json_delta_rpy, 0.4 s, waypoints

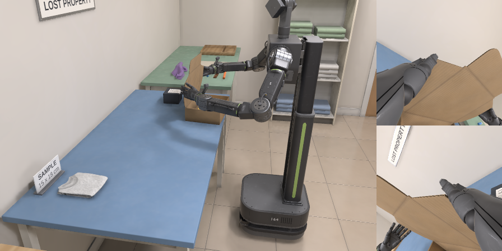R 515 -155 229, -13 99 0, 99 13 0, 25, tips 48 87 63, 22 120 81, 4 129 86, -15 122 82, -33 101 74. L 513 173 229, -12 -99 -1, -99 12 0, 25, tips 47 -87 62, 22 -120 81, 4 -128 86, -15 -124 80, -34 -102 73. Base. Camera 227 1909 821, 17 -89 -42, -98 -19 -1

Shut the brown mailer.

{"right": {"position": {"x": 2.5, "y": -11.5, "z": -1.7}, "rotation": {"roll": 0.0, "pitch": 0.1, "yaw": -5.1}, "thumb": {"thumb_x": -1.7, "thumb_y": 1.1, "thumb_z": 0.0}, "index": {"index_x": 0.0, "index_y": -0.3, "index_z": 0.6}, "middle": {"middle_x": -0.1, "middle_y": -0.7, "middle_z": 0.5}, "ring": {"ring_x": -0.1, "ring_y": 0.0, "ring_z": 0.0}, "little": {"little_x": -0.1, "little_y": 1.0, "little_z": -2.2}}, "left": {"position": {"x": 10.7, "y": 6.3, "z": -1.7}, "rotation": {"roll": -0.6, "pitch": 0.0, "yaw": 3.0}, "thumb": {"thumb_x": 0.6, "thumb_y": -0.3, "thumb_z": 0.2}, "index": {"index_x": -0.3, "index_y": -0.7, "index_z": 0.3}, "middle": {"middle_x": -0.1, "middle_y": 0.3, "middle_z": 0.1}, "ring": {"ring_x": 0.0, "ring_y": 4.0, "ring_z": 4.0}, "little": {"little_x": 0.1, "little_y": -0.6, "little_z": -0.5}}, "base": {"forward": -0.1, "left": -0.1, "turn_left": 0.0}}
